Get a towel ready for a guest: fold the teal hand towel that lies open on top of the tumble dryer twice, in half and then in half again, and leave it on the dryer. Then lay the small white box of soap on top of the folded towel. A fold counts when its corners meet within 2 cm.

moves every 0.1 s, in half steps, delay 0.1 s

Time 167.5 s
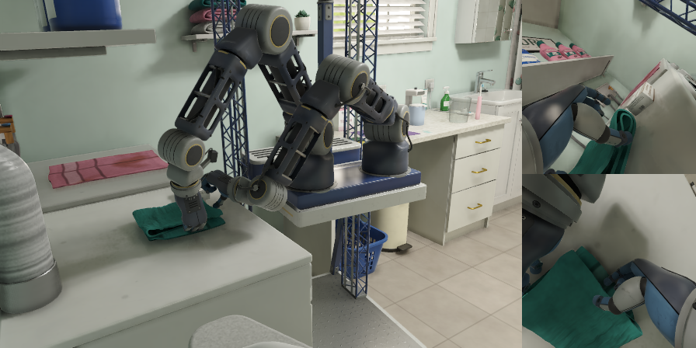C518 R449597469463561570540579453014t513521604i512558605m506537562r492534555e498491483 L454593502441567546553574459041t513497605i512424605m505463562r492466555e541521493

L479504512
R499498505 L488508507
R498498508 L497512502
R499498510
R500498512 L501502502
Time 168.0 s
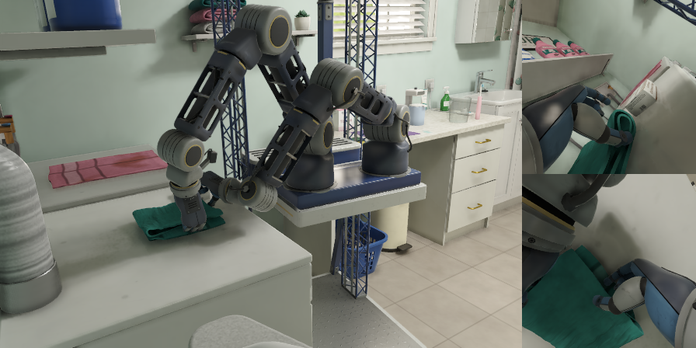C518 R449597470463561570540579453014t513521604i512558605m506537562r492534555e497491484 L450595504441567546553574459040t513496605i512424605m505463562r492466555e539524493

R501496513
R504494514 Lt499502499
R504494514
R505494516
R506494517 Lt499503499
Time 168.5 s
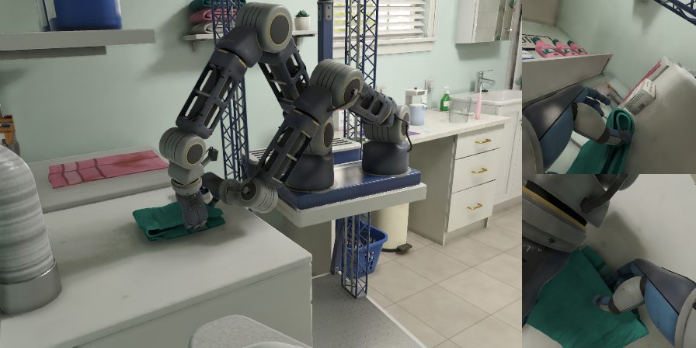C518 R449597473463561570540579453014t513521604i512558605m506537562r492534555e498490486 L450595504441567546553574459039t513495604i512424605m505463562r492466555e539524493

R508492516
R508492516 Lt499504500
R508494516
R509496515
R511498514
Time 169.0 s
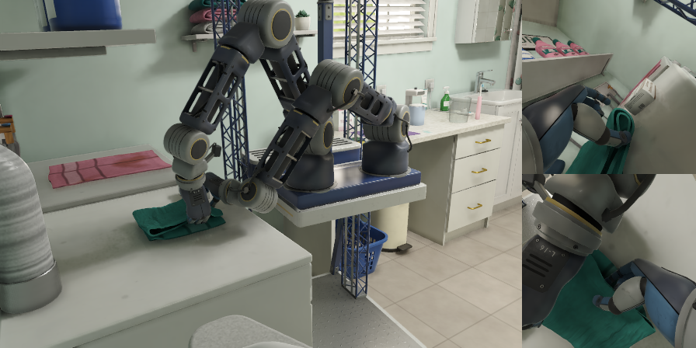C518 R451595477463561570540579453014t513521604i512558605m506537562r492534555e500487488 L450595504441567546553574459039t512496604i512424605m505463562r492466555e539524493

R510498513 Lt499504500
R506496510 Lt500504500
R504498507 Lt500505500
R503498505
hold
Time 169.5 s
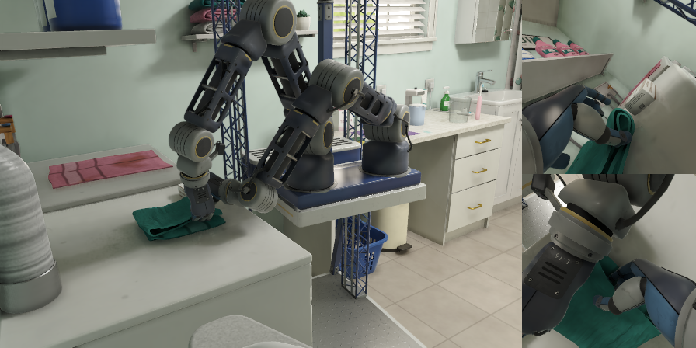C518 R453595479463561570540579453014t513521604i512558605m506537562r492534555e500487489 L450595504441567546553574459040t513496605i512424605m505463562r492466555e539524493

hold
L501500502500488500500
L500500500500478500500
L500500500498470501500
L497500499498464501500
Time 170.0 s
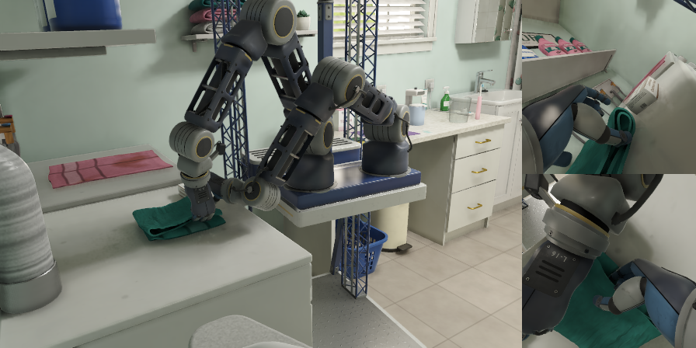C518 R453595479463561570540579453014t513521604i512558605m506537562r492534555e500486489 L450595503437567539557575465040t513497605i512424605m505463562r492466555e542521493

L497500499500460500500t499505499
L499502498500460500500
L500502500499462498500t499504499
L500502500499466498500
L500500500500474500500t499504499
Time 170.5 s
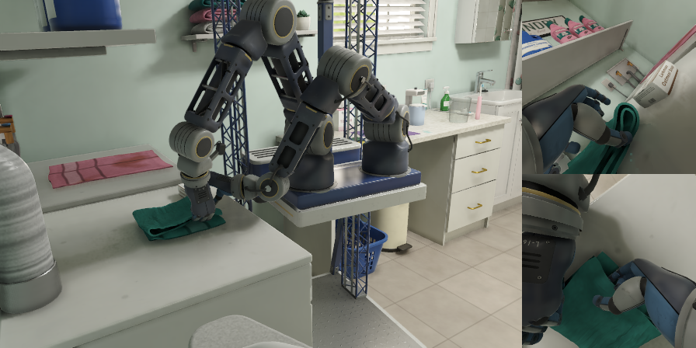C518 R453595479463561570540579453014t513521604i512558605m506537562r492534555e500486489 L449595501427567515566574487040t513497604i512424605m505463562r492466555e544515495

L500500500500484500500t499503499
L501500502498492501500
hold
Lt499502500
L501500502500500500500t500501500
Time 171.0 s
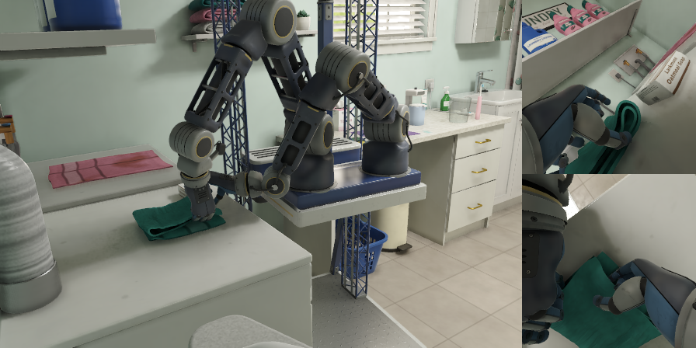C518 R453595479463561570540579453014t513521604i512558605m506537562r492534555e500486489 L449595501426567507567574493040t513496604i512424605m505463562r492466555e543514496

hold
R500498504 Lt500500499
R501498509
R501500513 Lt500501500
R501500513 L499498503t501500500
R500500512
R501500509t500504500i500495500 Lt502499500
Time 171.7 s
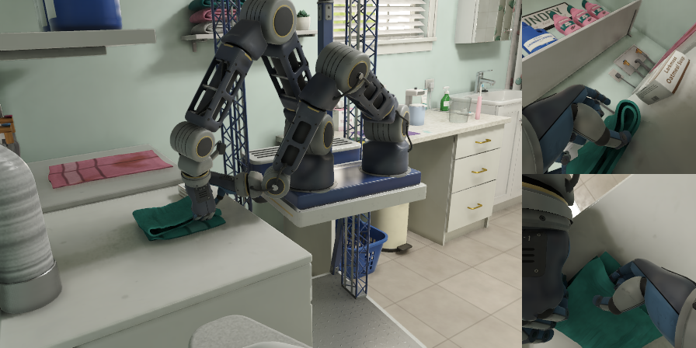C518 R453595481463561570540579453014t513521604i512558605m506537562r492534555e500486490 L449595501426567507567574493039t513495603i512424605m505463562r492466555e543514496

R501500506
R502500503i501495500
R501500502t500503500i501495500 Lt500501501
Ri501495500 Lt498502501
R503500501t500503500i500495500 Lt498502501
